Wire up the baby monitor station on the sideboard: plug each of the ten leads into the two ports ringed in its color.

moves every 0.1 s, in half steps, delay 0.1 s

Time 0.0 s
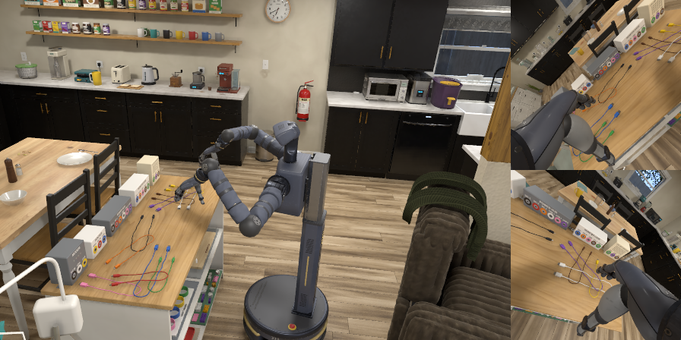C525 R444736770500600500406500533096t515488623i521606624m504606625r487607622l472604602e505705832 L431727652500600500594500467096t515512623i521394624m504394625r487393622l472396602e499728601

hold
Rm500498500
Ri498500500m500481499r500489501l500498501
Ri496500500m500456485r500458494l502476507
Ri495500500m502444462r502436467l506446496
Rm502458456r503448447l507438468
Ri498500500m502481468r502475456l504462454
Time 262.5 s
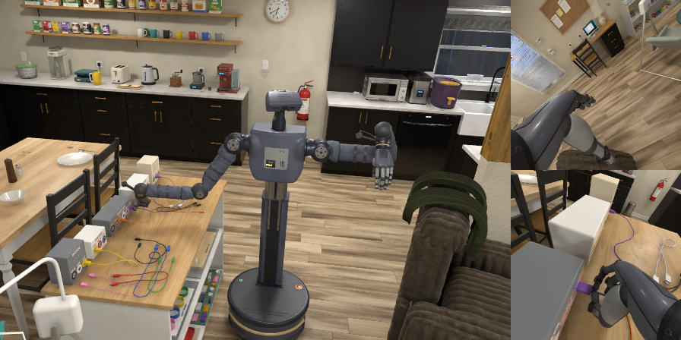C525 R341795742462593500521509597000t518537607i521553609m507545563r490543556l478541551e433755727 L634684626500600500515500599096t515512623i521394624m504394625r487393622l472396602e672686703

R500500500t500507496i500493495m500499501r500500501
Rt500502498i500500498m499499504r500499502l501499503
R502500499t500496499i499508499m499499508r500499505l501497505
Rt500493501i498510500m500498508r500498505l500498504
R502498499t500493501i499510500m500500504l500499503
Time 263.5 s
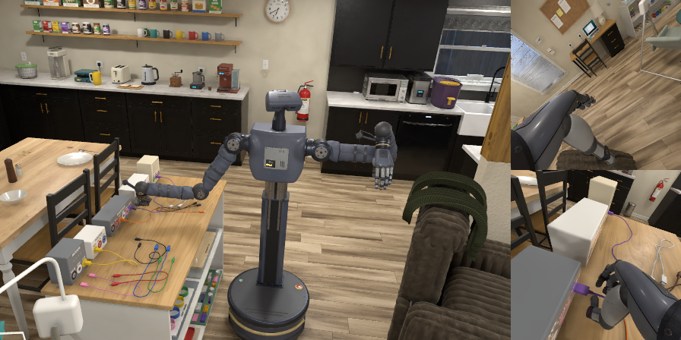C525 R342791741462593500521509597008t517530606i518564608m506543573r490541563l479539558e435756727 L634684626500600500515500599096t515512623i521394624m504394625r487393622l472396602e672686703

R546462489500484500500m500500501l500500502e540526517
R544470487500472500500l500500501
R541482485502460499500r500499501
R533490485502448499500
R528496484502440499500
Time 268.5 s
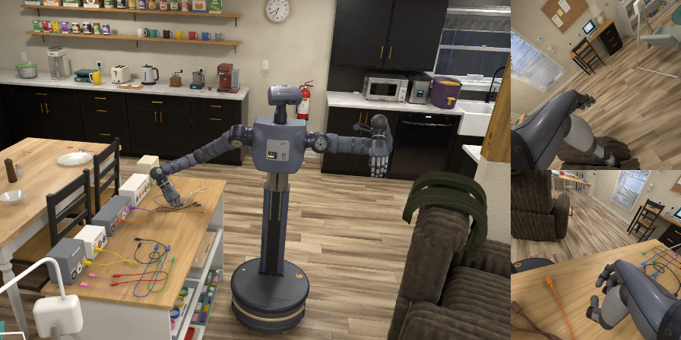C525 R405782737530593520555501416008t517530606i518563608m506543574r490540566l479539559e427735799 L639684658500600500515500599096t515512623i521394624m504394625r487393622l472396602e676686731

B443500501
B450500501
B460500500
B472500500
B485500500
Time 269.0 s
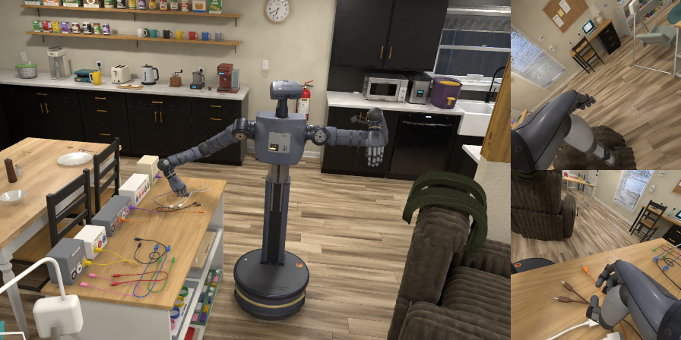C525 R409782764530593520555500416008t517530606i518563608m506543574r490540566l479539559e431735827 L644684686500600500515500599096t515512623i521394624m504394625r487393622l472396602e681686759

hold
hold
hold
hold
hold
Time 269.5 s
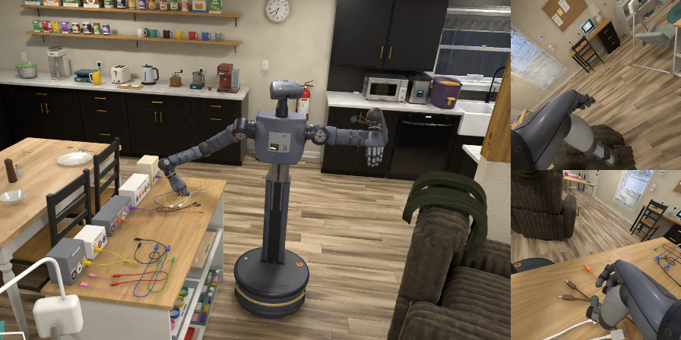C525 R409782765530593521555501416008t517530606i518563608m506543574r490540566l479539559e431735831 L644685686500600500515500599096t515512623i521394624m504394625r487393622l472396602e681686763

R506512506
R511528505
R515542509498500501500
R517548511
R518544512
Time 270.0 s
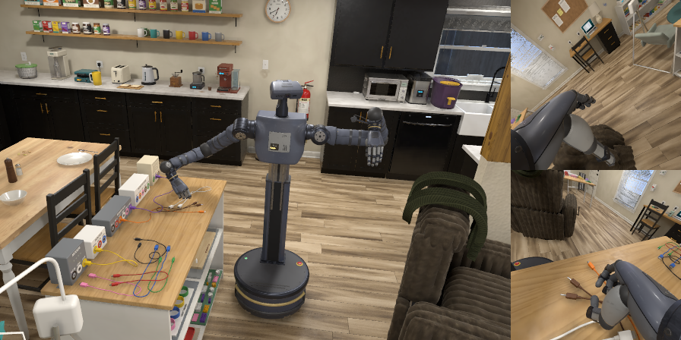C525 R412788767530593520555500416008t517530606i518563608m506543574r490540566l479539559e434737832 L644685686500600500515500599096t515512623i521394624m504394625r487393622l472396602e681686763

R513532508497498499500
R508518504
R503508501500500500500
hold
hold
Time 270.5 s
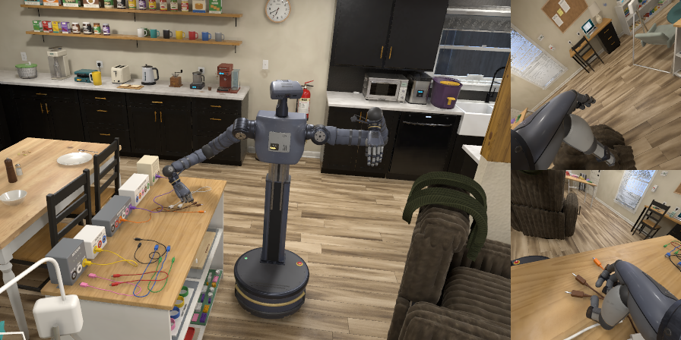C525 R414795768530594519555499417008t517530606i518563608m506543574r490540566l479539559e437739833 L644684687500600500515500599096t515512623i521394624m504394625r487393622l472396602e681686763

hold
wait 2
R501510502
R505520504
R509530506502498499500
R509532506
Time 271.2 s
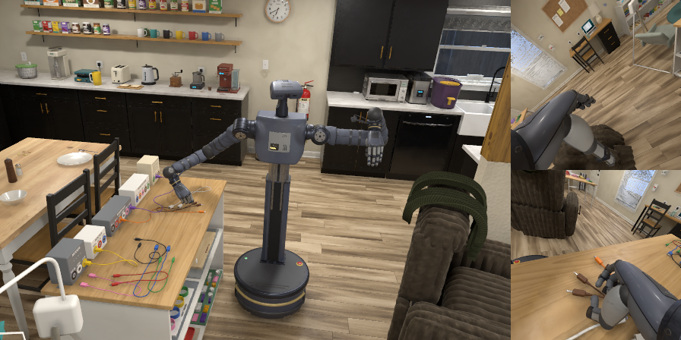C525 R415797769530593519556500417008t517530606i518563608m506543574r490540566l479539559e437740833 L644684687500600500515500599096t515512623i521394624m504394625r487393622l472396602e681686763

R509528506
R506522506
R505516504
R504512502
hold
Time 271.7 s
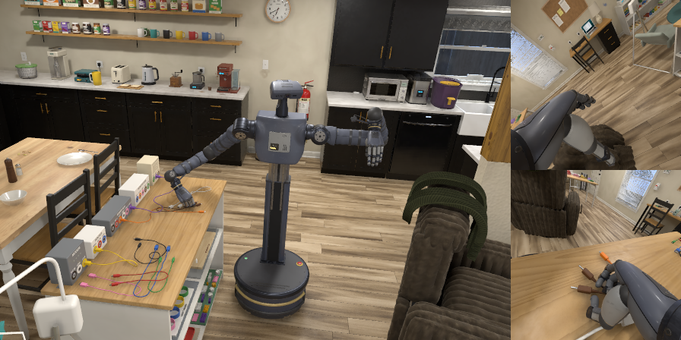C525 R416803770530593520556500417008t517530606i518563607m506543574r490540566l479539559e439742832 L644684687500600500515500599096t515512623i521394624m504394625r487393622l472396602e681686763

hold
Rt500504500i500498501
Rt500505500i500497501
hold
Rt500503500i500496501
Ri500496501
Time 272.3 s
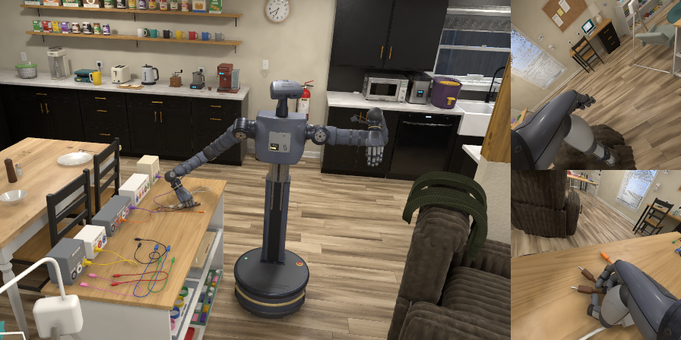C525 R416803770530593520556499417003t517534606i518561607m506543574r490540566l479539559e439742832 L644685687500600500515500599096t515512623i521394624m504394625r487393622l472396602e681686763

Rt500502500i500496500
Rt500502500i501495500
Rt500502500i501495500
Rt500502500
R499504503t500499500i500499500
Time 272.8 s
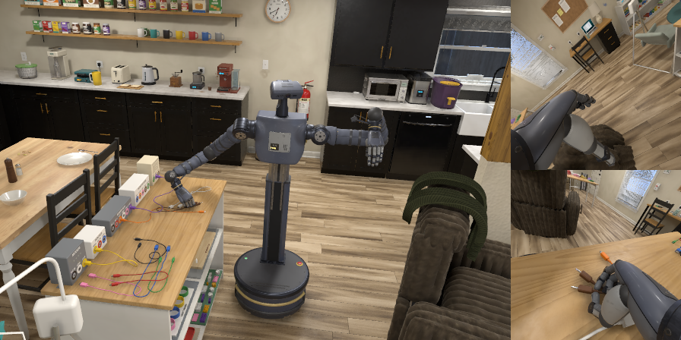C525 R417803770530593520556500417000t517537606i519556608m506543574r490540566l479539559e439742832 L644685687500600500515500599096t515512623i521394624m504394625r487393622l472396602e681686763

Rt500502498i500497498m500500499r500500499l500500499
Rt500503498i500496498m500500497r500500497l501500497
hold
R499500503m500500497r500500497
R499498503m500500497r500500497l501500497
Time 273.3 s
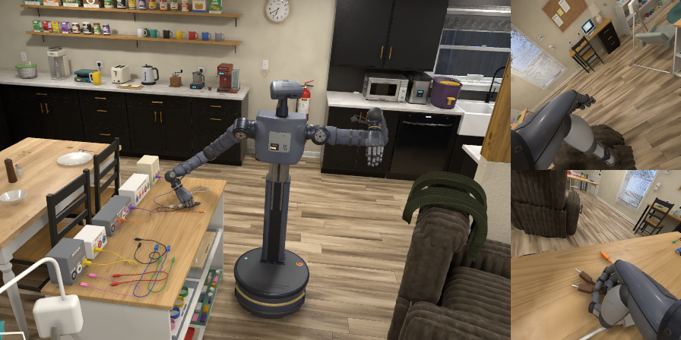C525 R417804770530593520556500417000t517537606i519554607m506543571r490540563l479539557e439742832 L644685687500600500515500599096t515512623i521394624m504394625r487393622l472396602e681686763

R498494501m500500497
R500488500t500502499i500498499m500500497r500500497
R500482500m500501498r500501498l500501499
R500476500r500502499
R500472500
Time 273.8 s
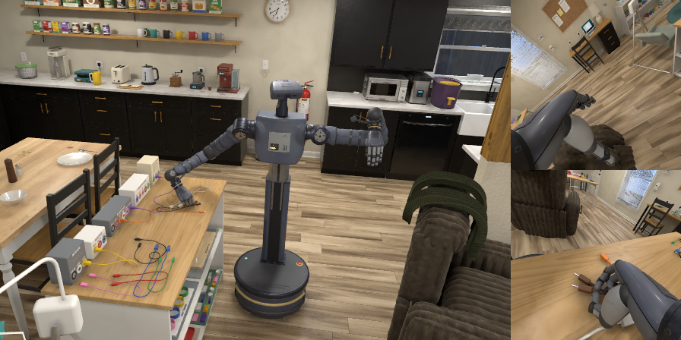C525 R417801770530593520556500417000t517537606i519554607m507544567r490540560l479539554e439741833 L644684687500600500515500599096t515512623i521394624m504394625r487393622l472396602e681686763

R500472500m500500501r499501501
R500476500
R500480500
R500488500
R500494500
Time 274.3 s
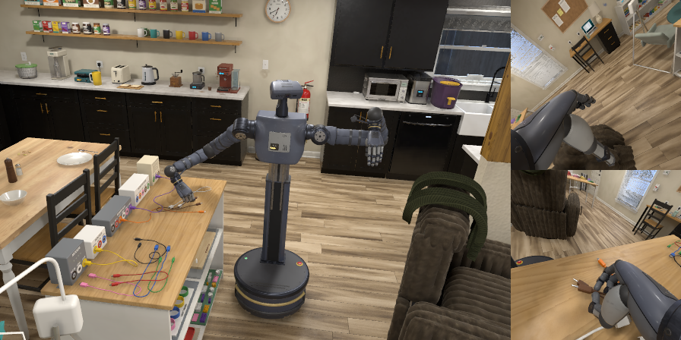C525 R417795770530593520556500417000t517537606i519554607m507544568r490542560l479540554e438739835 L644684687500600500515500599096t515512623i521394624m504394625r487393622l472396602e681686763

hold
hold
hold
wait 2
R498494497501506497500
R496484491502516492500
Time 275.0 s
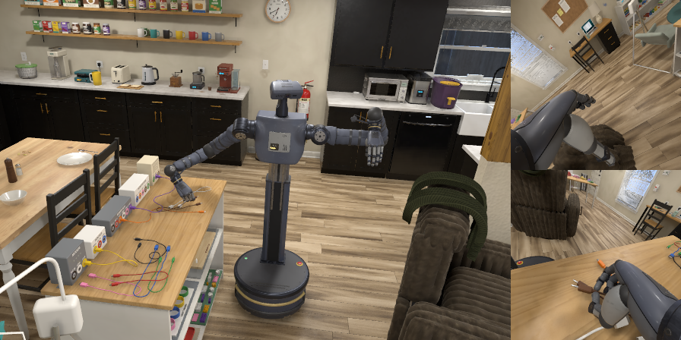C525 R417794770530593520556500417000t517537606i519554607m507544568r490542560l479540554e438739835 L644684687500600500515500599096t515512623i521394624m504394625r487393622l472396602e681686763

R493472486501530483500
R492462481501542476500
R490452478503548469500
R489446476502552463500
R488444474501552458500
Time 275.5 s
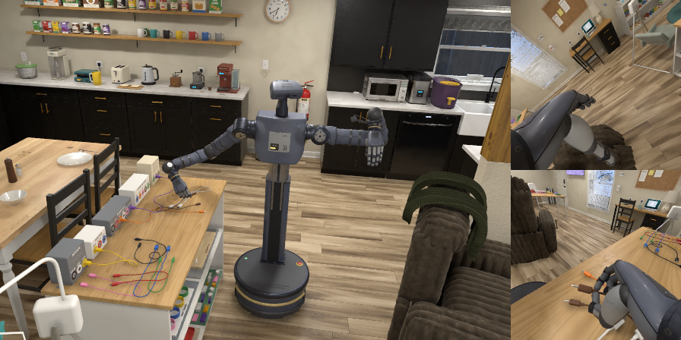C525 R415784765553584508525493403000t517537606i519554607m507544568r490542560l479540554e440741835 L644684687500600500515500599096t515512623i521394624m504394625r487393622l472396602e681686763

R489442476499550455500
R492440477498546453500l500500501
R492438477496542450500e517510503
R492434477492538448500
R490430478490536444500
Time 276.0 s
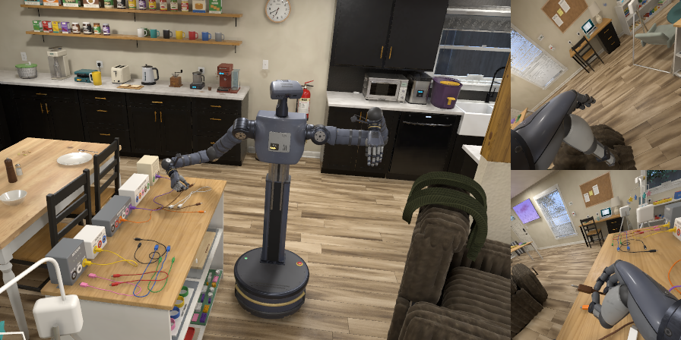C525 R414767757581554477478491403000t517537606i519554607m507544568r490542560l478540555e444744835 L644684687500600500515500599096t515512623i521394624m504394625r487393622l472396602e681686763

R490424478487530444500
R493418478485526445500
R493410478484520446500
R494404480481516450500
R493400483482512459500e509508499
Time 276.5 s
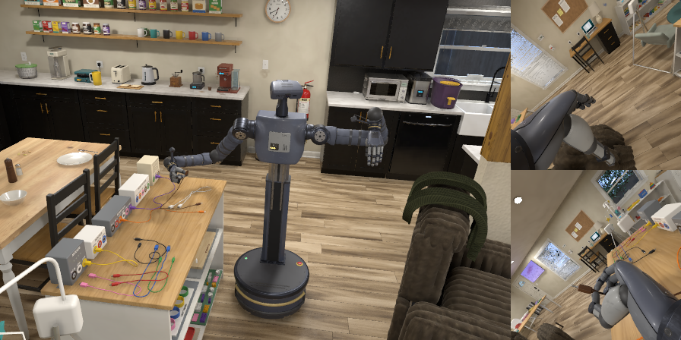C525 R412743751588506453453498412000t517537606i519554607m507544568r490542560l478540555e449749834 L644684687500600500515500599096t515512623i521394624m504394625r487393622l472396602e681686763

R496398486486508468500r500500499l500500499e501500502
R497394488488506479500t501503499i501497499m500500499e492494503
R498392489488506486500t501504498i501496498m500500498r500500498l500501498e487490502
R498390494491506494500m500500497r500501498
R501388497492508498500t500505498i500495498m500500497r500501497l501501498
